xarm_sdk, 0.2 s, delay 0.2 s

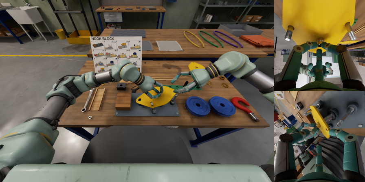R 436 -216 995, 0 75 -66, -87 -32 -37, 60, tips 0 -38 147, 33 19 147, -33 19 146. L 439 -126 948, 3 -72 -69, 88 35 -32, 12, tips 0 14 147, 12 -7 147, -12 -7 146. Base. Head 0 50. Camera 103 -1 1366, 64 0 -77, 0 -100 0
right.set_servo_cartesian([435.9, -215.9, 994.6, -150.8, 40.8, -49.6])
right.set_gripper_position(359)
right.move_thumb(0.0, -37.9, 146.5)
right.move_index(33.2, 18.9, 146.5)
right.move_middle(-33.2, 18.6, 146.2)
left.set_servo_cartesian([439.3, -126.4, 948.5, -155.1, 40.0, 128.5])
left.set_gripper_position(74)
left.move_thumb(0.0, 14.1, 146.6)
left.move_index(12.4, -7.3, 146.5)
left.move_middle(-12.1, -7.3, 146.2)
base.move(0.0, 0.0, 0.0)
head.move(0.1, 49.9)

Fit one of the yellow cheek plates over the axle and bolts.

right.set_servo_cartesian([436.4, -218.5, 997.3, -150.4, 40.9, -49.2])
right.set_gripper_position(270)
right.move_thumb(0.0, -38.0, 146.5)
right.move_index(22.4, 10.9, 142.6)
right.move_middle(-33.3, 18.5, 146.1)
left.set_servo_cartesian([439.1, -134.0, 945.0, -154.7, 39.8, 128.4])
left.set_gripper_position(85)
left.move_thumb(0.0, 15.4, 148.0)
left.move_index(12.7, -7.6, 146.7)
left.move_middle(-12.3, -7.5, 146.4)
base.move(0.0, -0.1, 0.0)
